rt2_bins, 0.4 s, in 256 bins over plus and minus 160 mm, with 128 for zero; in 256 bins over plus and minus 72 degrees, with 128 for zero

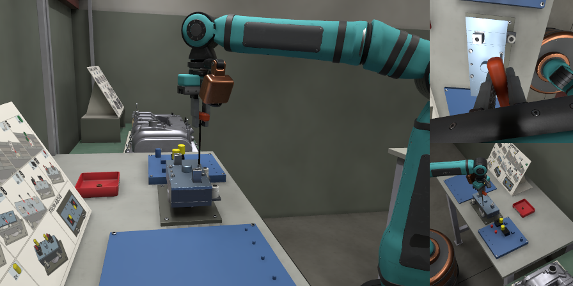R 549 -110 1089, 0 0 -100, -83 -55 0, 17. Camera 450 753 1241, 7 -97 -23, -100 -8 3

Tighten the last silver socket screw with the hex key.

0 128 128 125 128 128 129 255
